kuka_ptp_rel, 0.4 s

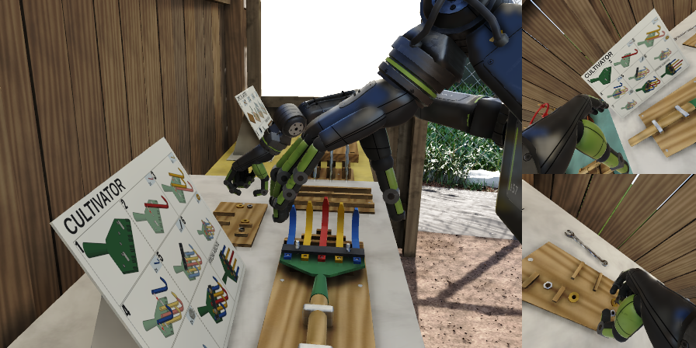R joints 98 50 -106 80 72 -52 45, 628 -316 52, 0 0 -100, 100 -8 0, 18, tips 17 24 106, 17 70 108, 6 43 75, -10 40 66, -21 39 60. L joints 95 73 -52 118 86 -101 41, 403 328 272, 0 0 -100, -100 0 0, 96, tips 15 12 123, 21 -106 124, 4 -106 125, -13 -107 122, -28 -104 102. Torso joints 328. Base. Camera 406 814 451, 16 -95 -28, -99 -16 -1

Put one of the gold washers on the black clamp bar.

R: PTP_REL {A1 -0.07, A2 -0.91, A3 0.16, A4 0.87, A5 -1.07, A6 -0.69, A7 2.04}
R: GRIP(17.9)
